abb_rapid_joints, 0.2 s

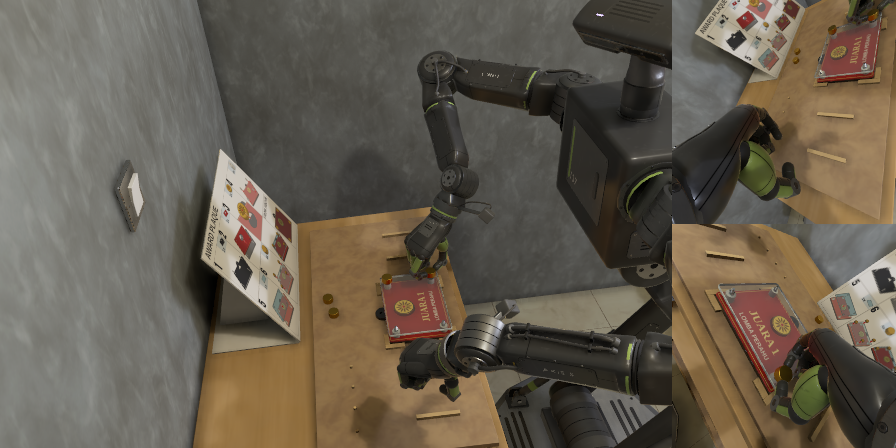R joints 95 40 -123 129 -149 52 -96, 388 -78 43, 0 0 -100, 85 52 0, 9, tips 17 29 106, 18 63 107, 6 43 72, -10 40 64, -21 39 57. L joints 113 75 -123 109 105 -42 -21, 450 295 129, 0 -1 -100, -69 73 -1, 21, tips 17 -21 107, 17 -72 108, 6 -44 74, -10 -40 67, -22 -39 60. Torso joints 420. Base. Camera 550 970 992, 2 -80 -59, -99 6 -11
T_ROB_R: MoveAbsJ [95.3,39.5,-123.5,129.1,-148.7,52.3,-96.3], vmax, fine, tool0;
T_ROB_R: g_MoveTo 8.9;
T_ROB_R: Set_thumb [17.0,29.1,105.6];
T_ROB_R: Set_index [18.1,63.0,106.7];
T_ROB_R: Set_middle [6.5,43.0,71.7];
T_ROB_R: Set_ring [-9.9,40.1,63.5];
T_ROB_R: Set_little [-21.0,39.1,57.2];
T_ROB_L: MoveAbsJ [113.1,74.8,-123.5,109.5,105.3,-41.6,-20.9], vmax, fine, tool0;
T_ROB_L: g_MoveTo 21.3;
T_ROB_L: Set_thumb [16.9,-21.3,106.7];
T_ROB_L: Set_index [16.6,-71.7,108.0];
T_ROB_L: Set_middle [6.4,-43.5,74.2];
T_ROB_L: Set_ring [-9.9,-40.3,66.5];
T_ROB_L: Set_little [-21.6,-38.9,60.0];
Set_torso [419.6];
Set_base [0.0,0.0,0.0];

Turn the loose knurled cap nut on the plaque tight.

T_ROB_R: MoveAbsJ [87.9,32.2,-115.4,130.1,-146.8,79.5,-72.6], vmax, fine, tool0;
T_ROB_R: g_MoveTo 0.0;
T_ROB_R: Set_thumb [18.0,34.0,103.9];
T_ROB_R: Set_index [18.9,57.3,105.2];
T_ROB_R: Set_middle [6.5,43.0,68.7];
T_ROB_R: Set_ring [-9.9,40.1,60.5];
T_ROB_R: Set_little [-20.1,40.1,54.2];
T_ROB_L: MoveAbsJ [113.1,74.8,-123.4,109.4,105.4,-41.6,-21.0], vmax, fine, tool0;
T_ROB_L: g_MoveTo 21.6;
T_ROB_L: Set_thumb [17.4,-21.4,106.5];
T_ROB_L: Set_middle [6.4,-43.5,74.3];
T_ROB_L: Set_ring [-10.0,-40.4,66.8];
T_ROB_L: Set_little [-21.1,-39.0,60.2];
Set_base [0.0,-0.2,0.0];
